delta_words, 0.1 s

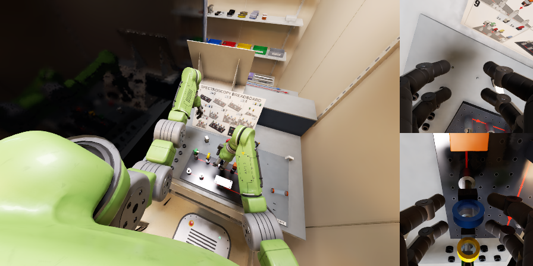R 105 660 321, -25 97 8, -36 -1 -93, 47, tips 18 -31 146, 18 32 146, -18 31 147, -18 -31 147. L -41 593 591, 0 100 0, 100 0 3, 37, tips 18 27 146, 18 -26 146, -18 -26 146, -18 26 146. Base. Camera 764, 0 80 61, 100 0 0

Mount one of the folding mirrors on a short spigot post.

R up 23 open 1t500500500i500500500m500500500r500500500 L right 0 tipaway 0 close 1t500500500i500500500m500500500r500499500 B500500500
